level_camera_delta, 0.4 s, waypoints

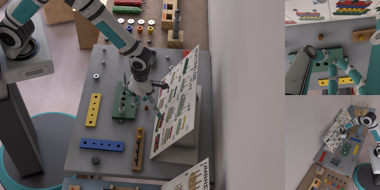R -12 1232 944, -1 100 1, -93 -1 -38, 21, tips 0 -17 145, 112 -36 130, 11 15 145, -11 16 145, -112 -36 130. Base. Camera 1346, 0 79 62, 100 0 0

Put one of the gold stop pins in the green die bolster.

R495547375499541499502t500498501i499500501m500501501r500500501l499500499 B500500500
